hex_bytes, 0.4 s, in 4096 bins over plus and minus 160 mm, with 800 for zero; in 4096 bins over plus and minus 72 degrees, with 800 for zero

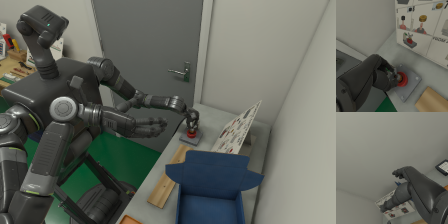R -48 397 468, 77 13 63, 61 14 -78, 96, tips 15 -12 123, 21 106 124, 4 106 125, -13 107 122, -28 104 102. L 138 864 875, 4 100 -6, -76 0 -65, 13, tips 15 -27 125, 15 -67 125, 6 -43 74, -10 -41 66, -22 -39 60. Base. Camera 962, 0 66 75, 100 0 0

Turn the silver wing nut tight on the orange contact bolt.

8027F18028008008000008008008008008008008008008008008008008008008007FC7F680D7C97B8D12DDE800800800800800800800800800800800800800800800800800800
